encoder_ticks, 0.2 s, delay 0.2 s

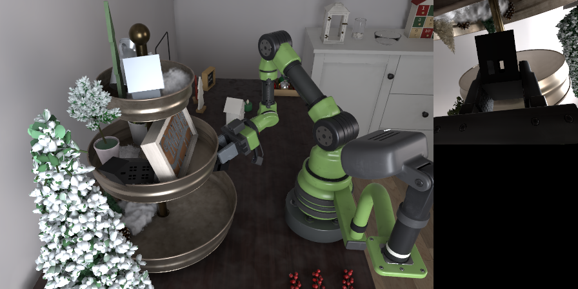R joints 50 52 133 -63 -86 23, 273 -63 917, 73 61 -30, -62 78 7, 36. Camera 204 700 1468, 8 -82 -57, -100 -9 -1
2619,2644,3565,1332,1068,2311,36

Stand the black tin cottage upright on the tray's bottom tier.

2358,2738,3618,1678,1108,2150,31
